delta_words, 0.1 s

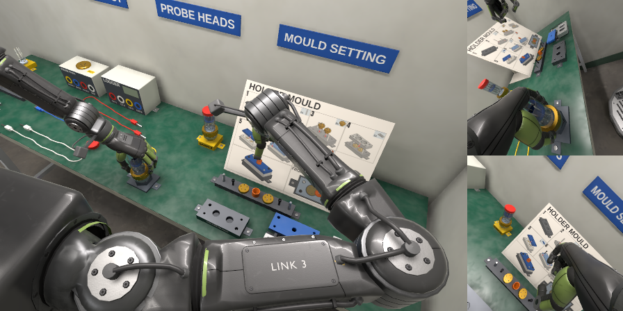R 77 513 505, 0 100 0, 26 0 97, 28, tips 16 17 106, 16 76 108, 6 44 74, -10 41 66, -21 39 59. L -282 678 564, 0 100 0, -100 0 -4, 49, tips 14 -17 124, 22 -82 125, 4 -80 125, -12 -75 122, -27 -77 109. Camera 738, 1 73 68, 100 -2 0

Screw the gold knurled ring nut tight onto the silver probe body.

R left 1 open 1t500500500i500500500m500500500r500500499l500500500 L near 2 ccw 9 close 13t500500500i500499500m500499500r500499500l500499500
